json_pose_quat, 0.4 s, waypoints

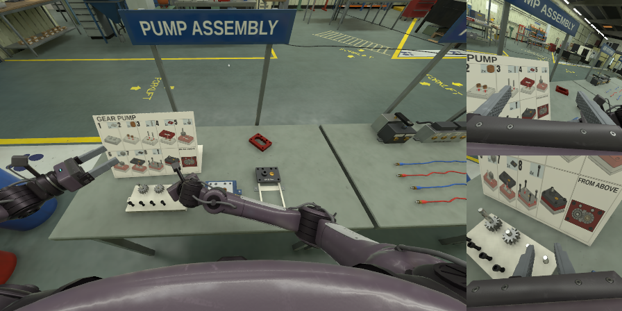R 459 213 92, 58 46 -67, 62 -79 0, 32. L 457 394 281, 75 -66 -7, -63 -74 24, 110. Base. Camera 130 2 675, 62 -3 -78, -4 -100 0
{"right": {"position": [0.459, 0.213, 0.092], "rotation": [0.134, -0.864, -0.298, -0.383], "gripper": 0.032}, "left": {"position": [0.457, 0.394, 0.281], "rotation": [0.314, 0.711, -0.173, 0.605], "gripper": 0.110}, "base": [0.000, 0.000, 0.000]}

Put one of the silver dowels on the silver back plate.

{"right": {"position": [0.458, 0.214, 0.083], "rotation": [0.136, -0.863, -0.299, -0.384]}, "left": {"position": [0.457, 0.393, 0.281], "rotation": [0.314, 0.710, -0.173, 0.606]}}
